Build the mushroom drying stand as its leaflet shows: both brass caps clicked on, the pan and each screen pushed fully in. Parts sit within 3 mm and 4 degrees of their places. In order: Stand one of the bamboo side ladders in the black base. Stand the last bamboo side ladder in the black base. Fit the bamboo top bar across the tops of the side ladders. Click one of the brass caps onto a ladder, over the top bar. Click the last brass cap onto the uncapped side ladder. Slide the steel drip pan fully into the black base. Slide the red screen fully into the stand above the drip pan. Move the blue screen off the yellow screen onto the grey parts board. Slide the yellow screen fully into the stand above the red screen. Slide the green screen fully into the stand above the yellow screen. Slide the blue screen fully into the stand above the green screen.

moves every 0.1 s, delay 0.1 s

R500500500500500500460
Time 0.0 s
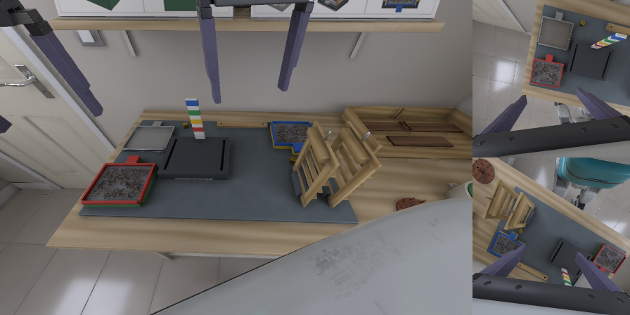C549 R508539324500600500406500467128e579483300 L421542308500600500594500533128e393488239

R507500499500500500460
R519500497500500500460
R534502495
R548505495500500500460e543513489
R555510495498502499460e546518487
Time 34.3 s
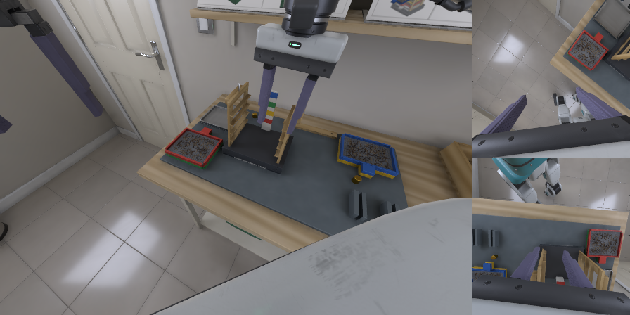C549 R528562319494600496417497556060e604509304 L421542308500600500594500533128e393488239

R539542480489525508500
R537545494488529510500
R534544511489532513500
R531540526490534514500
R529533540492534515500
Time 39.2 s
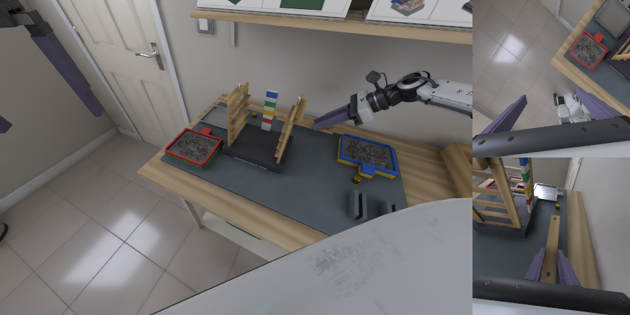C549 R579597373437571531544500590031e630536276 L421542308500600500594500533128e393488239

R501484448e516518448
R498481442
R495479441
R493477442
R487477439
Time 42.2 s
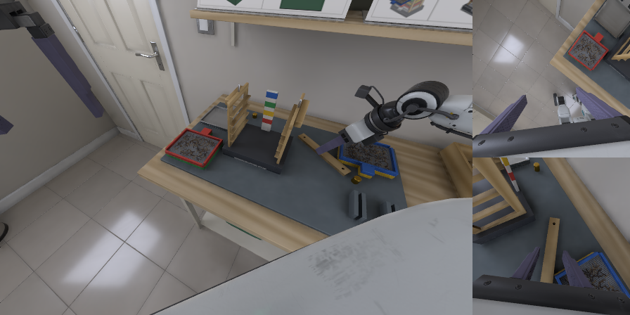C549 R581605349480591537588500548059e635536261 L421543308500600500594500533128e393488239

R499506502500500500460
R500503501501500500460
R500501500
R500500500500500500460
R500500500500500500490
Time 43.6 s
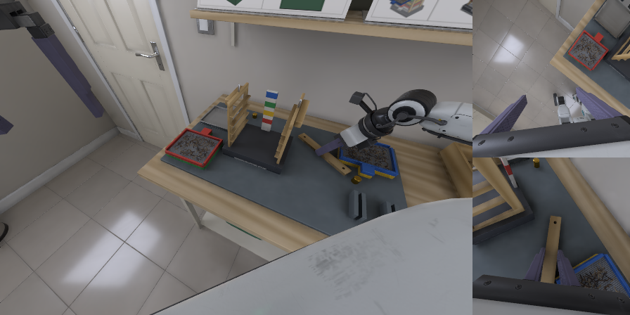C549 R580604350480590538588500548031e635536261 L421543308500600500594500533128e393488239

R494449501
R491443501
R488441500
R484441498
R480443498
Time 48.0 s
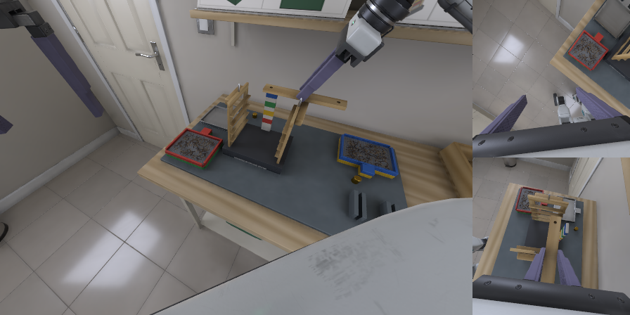C549 R546555353464590524544494590031e621528292 L421542308500600500594500533128e393488239

R502503504
R502503504
R502502503
R502503503
hold
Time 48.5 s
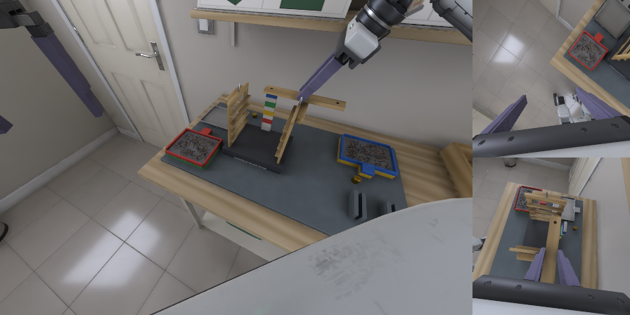C549 R547556355463590524544494590031e621528293 L421542308500600500594500533128e393488239

hold
hold
R500493501e497495503
R498483501e493490507
R487480502499500500500e488490513
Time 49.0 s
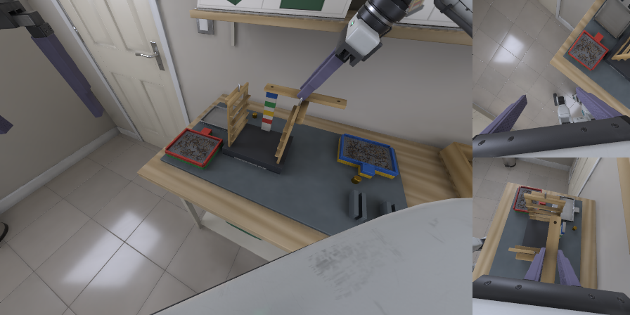C549 R547552355464590523544494590031e619527294 L421542308500600500594500533128e393488239

R477484504498500500500e483488517
R469491505498500501500e480490519
R466496503498500501500
R466500499498500501500
R468501497
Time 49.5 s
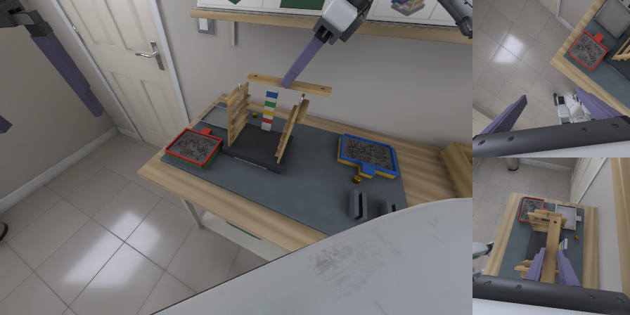C549 R531548356463591519544499590031e609522304 L421542308500600500594500533128e393488239

R475501497500500501500
R483501497499500501500
R492501499
R498500500
hold
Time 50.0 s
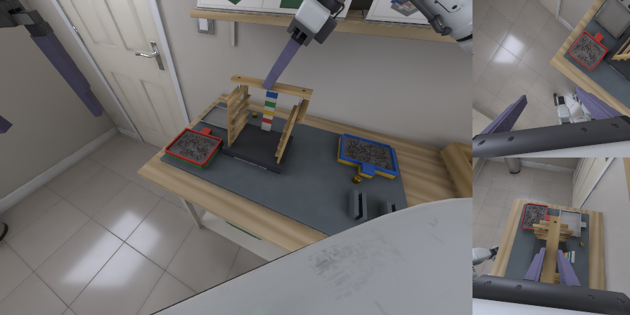C549 R522548355462591519544500590031e605521307 L421542308500600500594500533128e393488239

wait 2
R500501500
R500503499
R500505499
R500505500
R501505500
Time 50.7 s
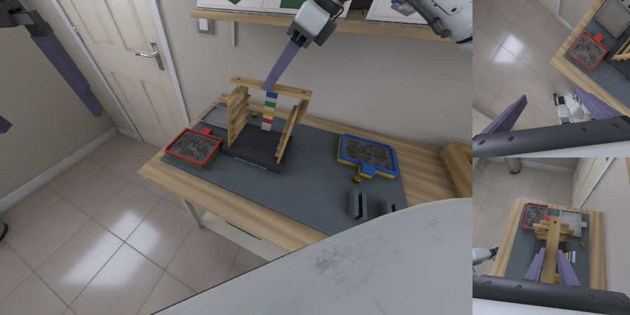C549 R522550355462591519544500590031e605522307 L421542308500600500594500533128e393488239

R501505500
R500505500
R499505500
R498505501
R498504501
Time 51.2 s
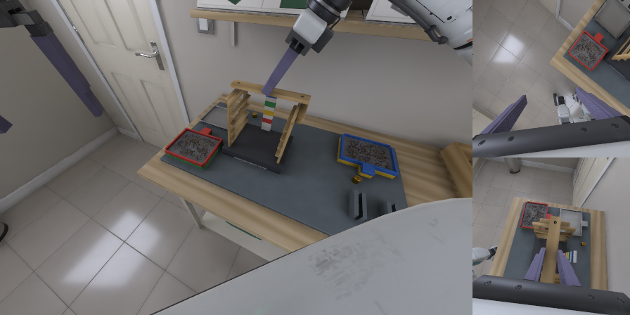C549 R522552355462591519544500590031e606523306 L421542308500600500594500533128e393488239

R498504501
R498505501
R498505501
R499504500
R500503500
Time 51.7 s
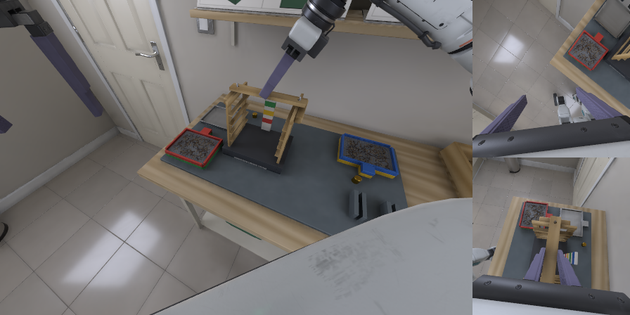C549 R521555356462591519544500590031e606524307 L421542308500600500594500533128e393488239

hold
hold
hold
R500500500500500500527
hold
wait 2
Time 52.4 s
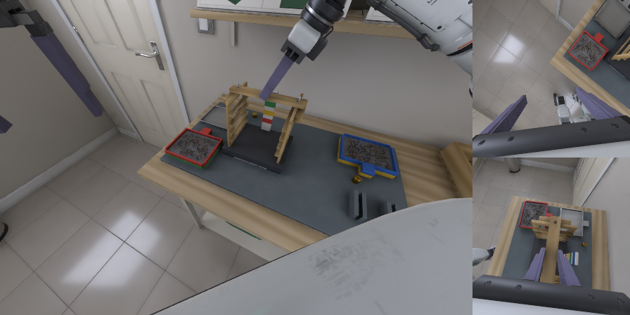C549 R521556356462591519544500590031e606524307 L421542308500600500594500533128e393488239

hold
hold
hold
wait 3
R501493498 L495500489500500500460
R503485495500500500488 L488499476500500500460
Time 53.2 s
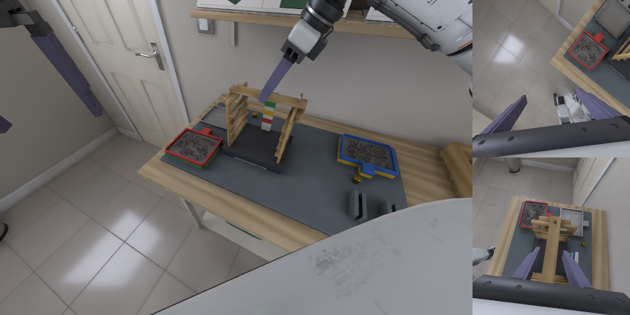C550 R522555356462591519544500590058e606523306 L420542306500600500594500533128e392488237

R502478486 L480498461500500500460
R500474476 L476499451500500500460
R498478469 L474499446500500500461e476514451
R497485467 L474498447e479517452
R497492474 L477499453e483520459
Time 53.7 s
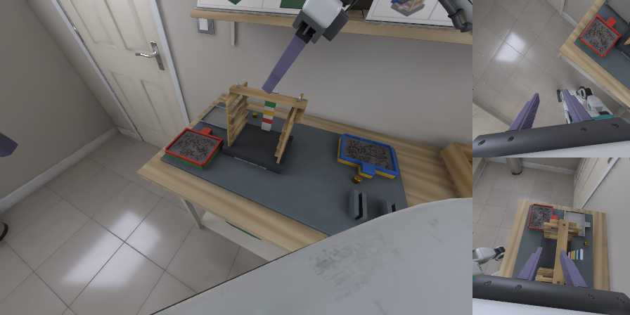C549 R521543343462590519544499590046e607520305 L407541281500600501594500533062e379495213

R497496483 L481499461e488519468
R499498492 L486499472
L491500483
L496500492
hold
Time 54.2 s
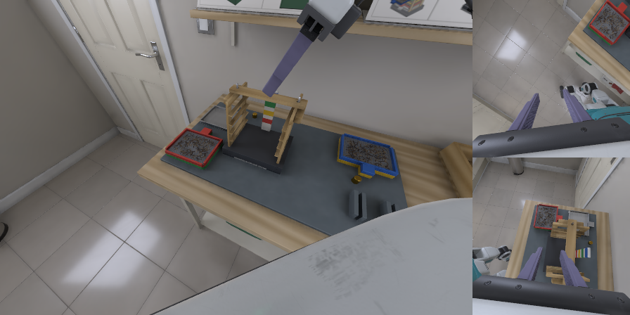C549 R521542338462591519544500590046e608519304 L400541267500600501594500533062e375503202

hold
hold
B500500497
B502500488
B505500476
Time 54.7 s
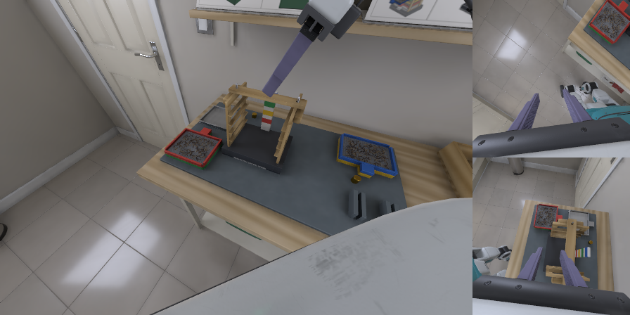C549 R521542338462591519544500590046e608519304 L400541267500600500594500533062e375503203

B507500463
B509500452
R501500500 L501500501 B510499442
B512499435
B513499430
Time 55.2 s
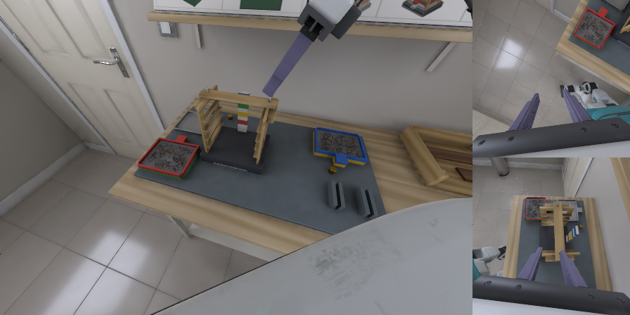C549 R521542338462591519544500590046e608519304 L401541267500600500594500533062e375502203

R501500500 B513499427
L500500500 B513499426
B513499428
B512499432
B511500438
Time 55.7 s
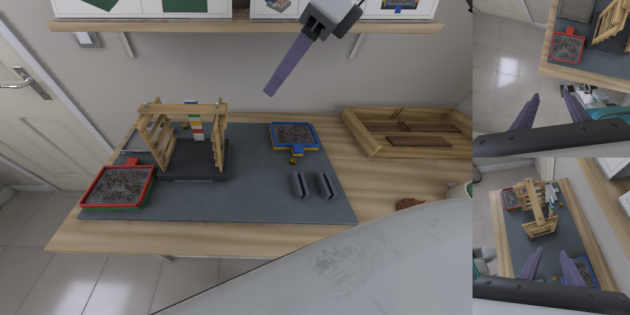C550 R521542338462591519544500590046e608519303 L401541267500600500594500533062e375502203

B510500446
R499500500 B508500455
B506499467
L500500499 B504500480
R499500499 B501500492
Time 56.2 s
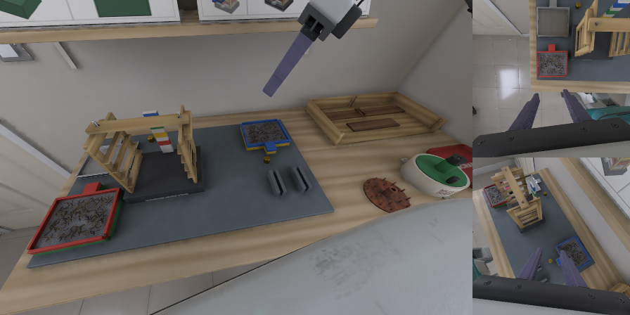C550 R521542338462590519544500590046e608519304 L401541267500600500594500533062e375502202

R498500499 L498500498
hold
hold
hold
hold
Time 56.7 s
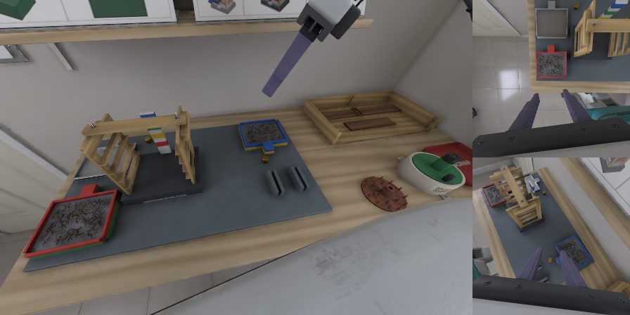C549 R521542338462591519544500590046e608519304 L400541267500600500594500533062e375503202

hold
R502514499500505500500
R504531499499512499500
R507548499498523498500
R509560499498533497500
R509565498498539497500
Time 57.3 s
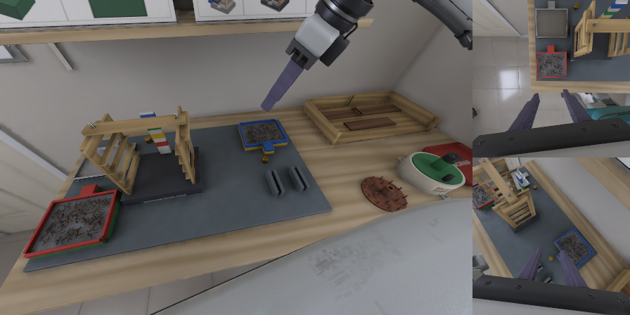C549 R523558338470592526566500575046e611524302 L400541267500600500594500533062e375503202

R509564498497540498500
R508558499497534499500e491510509
R507550500498527499500
R504535501499517500500
R501522502499509500500
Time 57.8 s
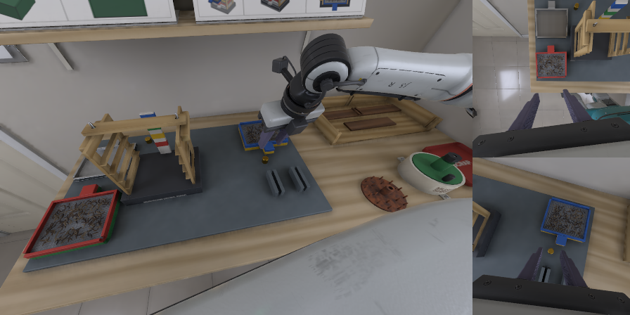C549 R527590337492594534597500523046e607531307 L400541267500600500594500533062e375503202

R500510501
R500503501500501500500
hold
hold
hold
R500510501
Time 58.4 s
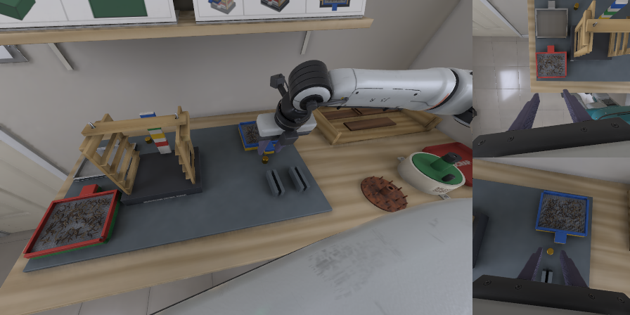C549 R527594338494594534598500518046e606532307 L400541267500600500594500533062e375503202

R500520502
R499524503
R499523504
R499518503
R500513502500500500460
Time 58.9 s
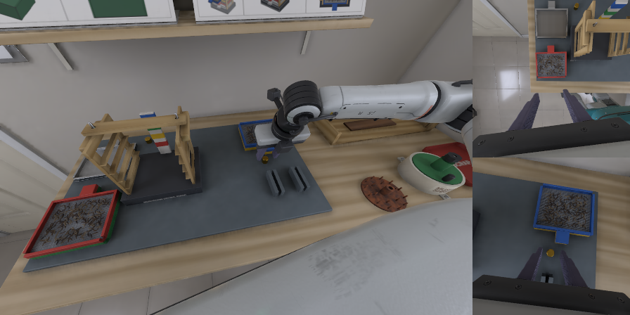C549 R527605339494594534598500518046e605536308 L400541267500600500594500533062e375503202

R500507501500500500460
R499503501500500500460
hold
R500500500500500500466
hold
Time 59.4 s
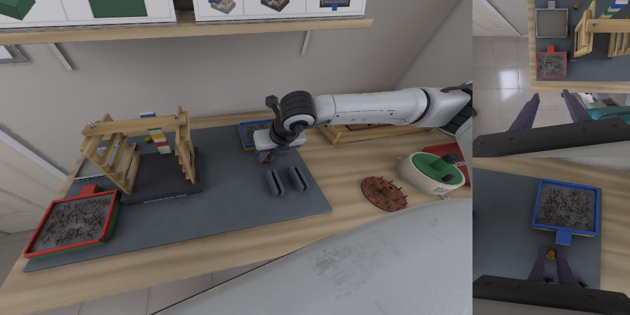C549 R527607340494594534598500518021e605537308 L400541267500600500594500533062e375503202

hold
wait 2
R499489499
R494477498500499500500
R481467495500496500500e486484509
R467460492500492500500e476479515
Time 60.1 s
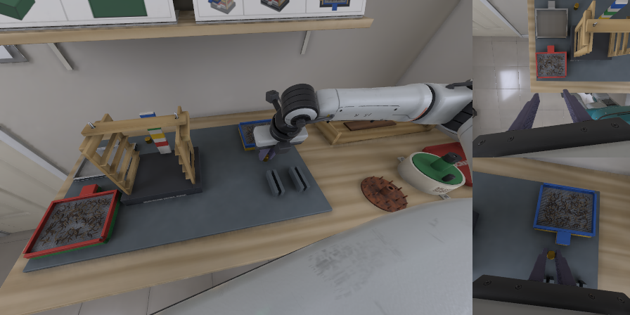C549 R525601339493594534598500520021e603534310 L400541267500600500594500533062e375502202

R458456491500487500500
R455454491500482500500
R454452492500480500500
R453454493500479500500
R452455494500481501500
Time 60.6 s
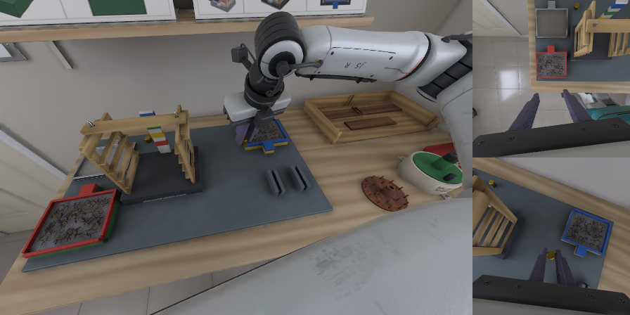C549 R501575334484594530588499548021e584521318 L400540267500600500594500533062e375502202

R453455493500484501500
R454457493500490501500
R457462494500496500500
R465471495
R473480496
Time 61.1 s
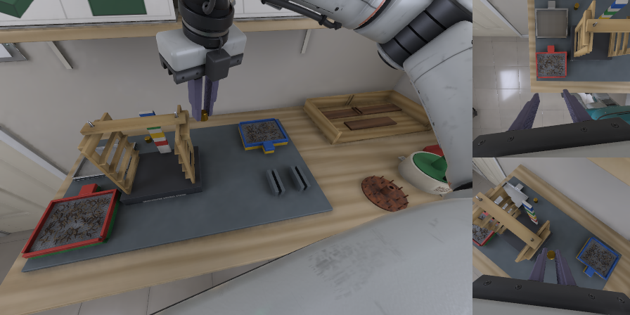C549 R476552331479594525576500565021e561509319 L400541267500600500594500533062e375502202

R480486497501500501500
R485491497
R488495498
R490499498
R494500499
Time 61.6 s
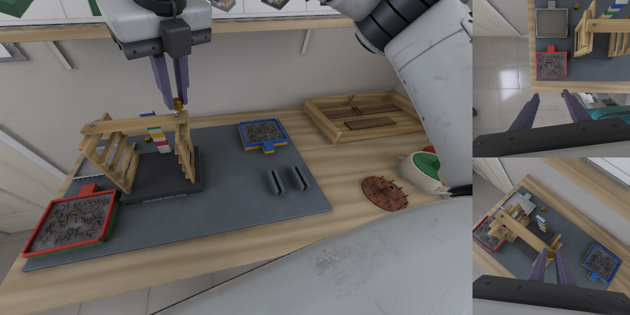C549 R467546329478594526576500565021e552506317 L400541267500600500594500533062e375502202

hold
R500500500
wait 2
R500502500
R500504499
R500505499
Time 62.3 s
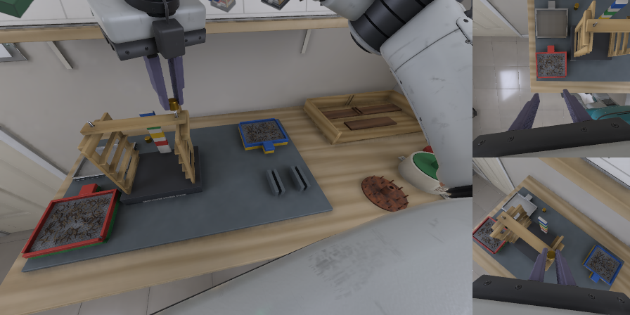C549 R466547329478594526576500565021e552507317 L400541267500600500594500533062e375502202

R500505500
R500505500
R500505500
R500505500
R500505500
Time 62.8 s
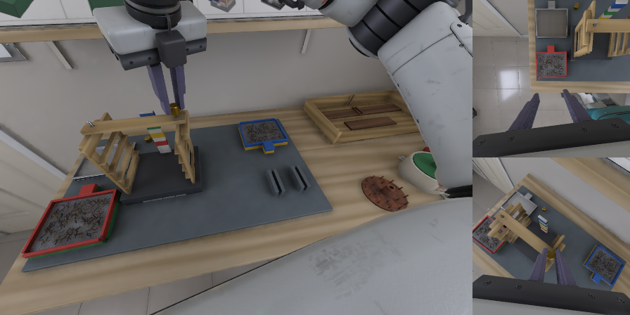C549 R466550329478594526576500565021e552508318 L400541267500600500594500533062e375502202

R500506500
R500506500
R500505500
R500506500e502499501
R500508500
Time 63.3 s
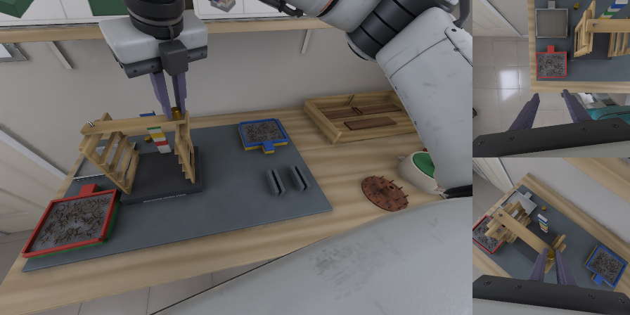C549 R465552329477594527576500565021e553508319 L400541267500600500594500533062e375502202

R500511500
R501513500
R501514500
R501516500
R501518500
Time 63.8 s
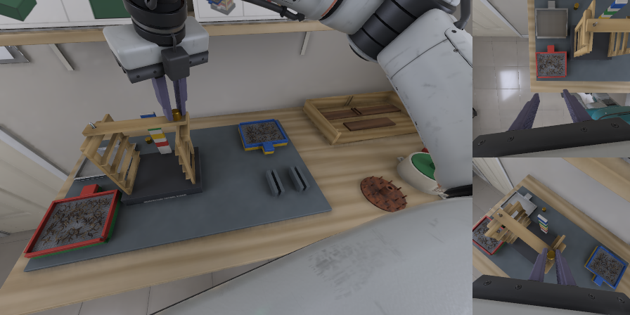C549 R465553329476593528576500565021e553509319 L400542267500600500594500533062e374503203

hold
R501516500
hold
hold
R501510500
R501506499497500498525
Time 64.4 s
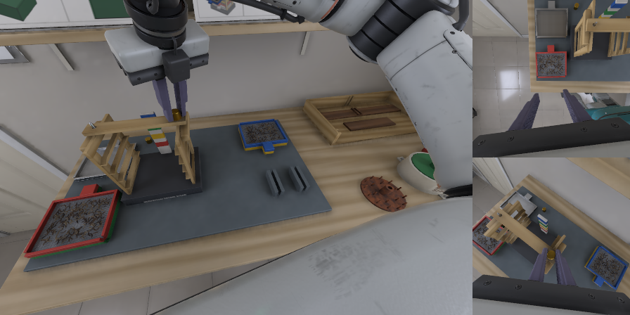C549 R465554329477593528576500565021e553510319 L400541267500600500594500533062e375503203

R501505499
hold
hold
R500503500
hold
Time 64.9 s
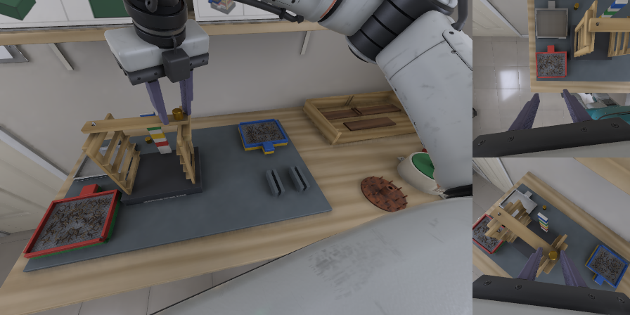C549 R466554329478594526576500565046e553510319 L400541267500600500594500533062e375503202

hold
hold
R501496500 L501509509499496500484
R504490500 L502518519497491499500
R507486501 L503528530495483497500
R512486501 L503534538493476495500
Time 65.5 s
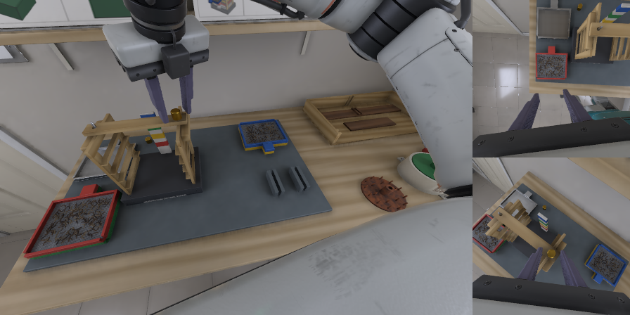C549 R467552328478594526576500565046e554508318 L401547272501600497591500542062e376501209

R518488502 L503537543492470494500e508494541
R526491504 L504537545492465492500e509498542
R541494506 L505534545493463491500e508505539
R554498508 L506531546495463490500e505513536
R560503509 L507528548497462488500e501522531
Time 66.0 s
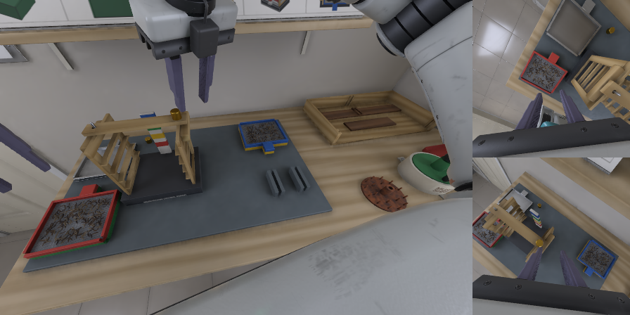C549 R483546331478594526576500565046e572509318 L403566296521597487549501587046e380502232

R561506509 L507526550498462487500e501524527
R560509509500500499500 L506525553499463487500
R561510509 L506524557501463488500
R561510509 L506523560503464488500
R559510508 L505521562505466489500
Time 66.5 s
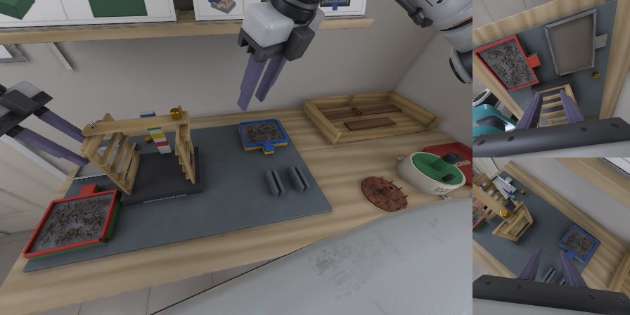C549 R516550335477594526576500565046e602519308 L407580325546589508481501598046e382515246

R553508507 L504520563506469491500
R544506506 L504518561506473492500e511517521
R531503504 L505515553505480494500e515514523
R519501503 L506512543504487497500
R509500501 L506509530503493499500
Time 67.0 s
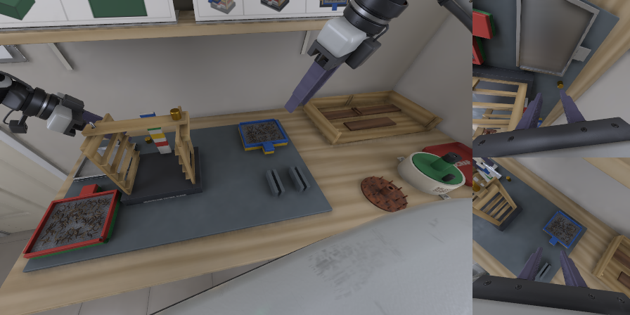C549 R540553339478594526576500565046e617525296 L410591356548580537438501579046e389525259

R503500500 L504507518
R500500500 L502504509501499500500
hold
hold
hold
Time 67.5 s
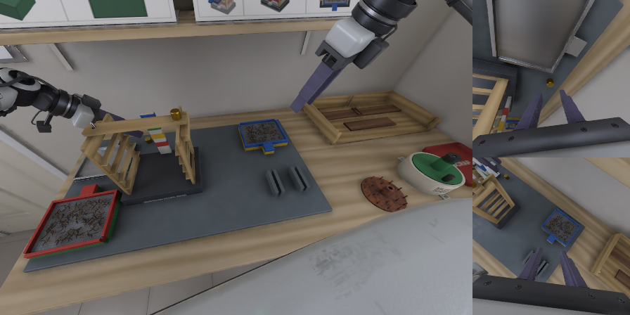C549 R542554339478594526576500565046e618526296 L412594363547579540435500576046e393527263

hold
L503509503
L506519505
L508524506
L507521507500500499500
L505517505
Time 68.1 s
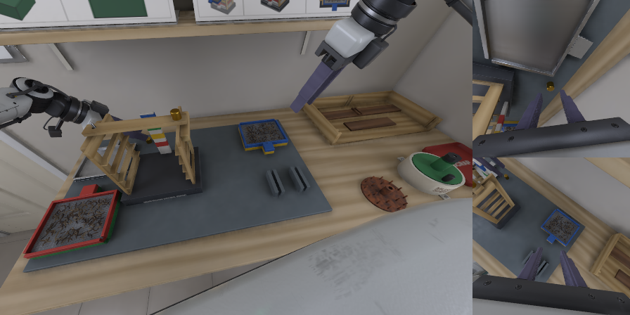C549 R542554339478594526576500565046e618526296 L414602365547579540435500576046e396533266

L503513503500500500460
L502507502500500500460
L501502502500500500460
hold
L500500500500500500475
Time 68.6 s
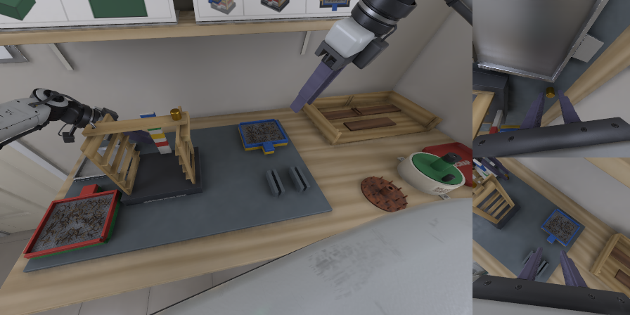C549 R542554339478594526576500565046e618526296 L416606366547579540435500576021e398536268

hold
hold
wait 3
L500491499
L499480495
L495472481500502500500
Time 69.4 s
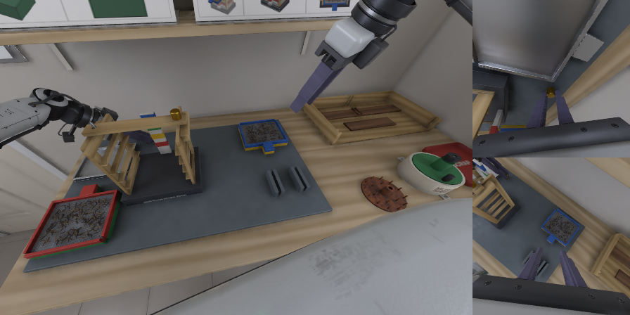C549 R542554339478594526576500565046e618526296 L416604366547579540435500576021e396533266

L491469465500505500500
L490466454500509500500e469471460
L490464448500512500500e473474460
L490462447499515500500e479480462
L490460447499517500500e485482469
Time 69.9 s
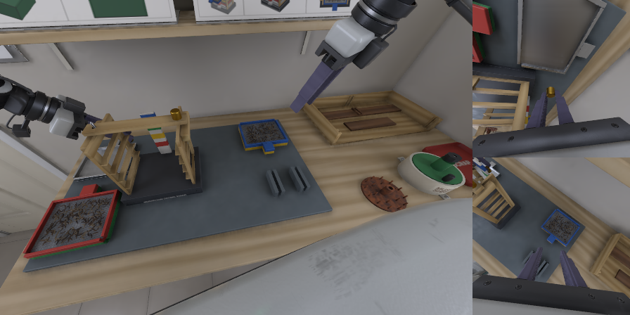C549 R542553339478594526576500565046e618525296 L411585344552579534446499584021e380519245

L493456451499517499500
L497453455499517499500
L505452465499515500500
L513454476499513500500
L517463487499510500500
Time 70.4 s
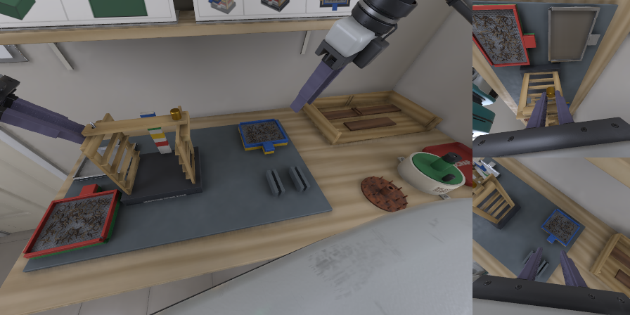C549 R542553339478594526576500565046e618525296 L410560321559579518473499596021e378510235

L517473495500506500500
L516480499500504500500
L516484500e506489504
L515488501
L514491502
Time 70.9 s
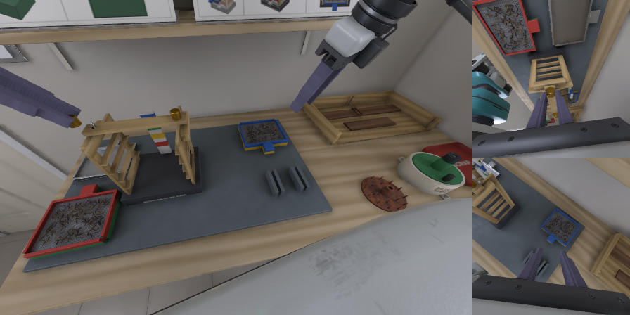C549 R542553339478594526576500565046e618525296 L419548319560579512481500598021e381505237

L512496502500500499500
L510499502
L506501501
hold
hold
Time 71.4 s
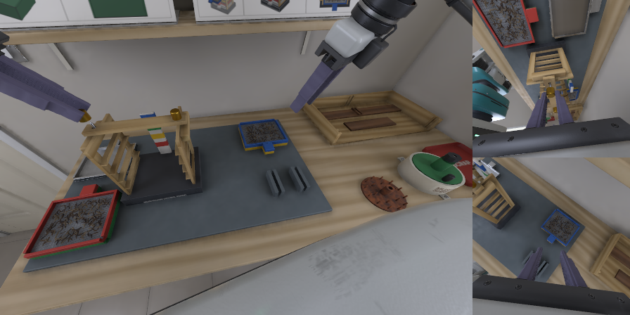C549 R542554339478594526576500565046e618526296 L424546320561579512482500598021e381504237

hold
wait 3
L500501501
L502502501
L502504501
L501505501
